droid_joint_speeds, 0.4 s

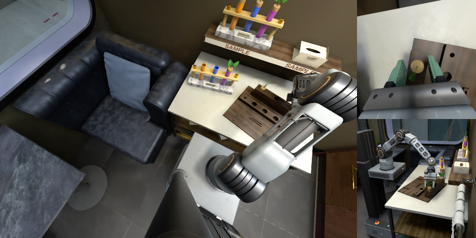R joints 16 48 82 -43 46 98, 585 -247 100, 5 -53 -85, -100 -9 0, 50. Torso joints 499. Base. Camera -10 193 701, 33 17 -93, 47 -88 0

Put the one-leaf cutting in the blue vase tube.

[0.00, 0.01, -0.01, -0.01, 0.00, 0.00, 0.72, 0.000, 0.000, 0.000, 0.000]
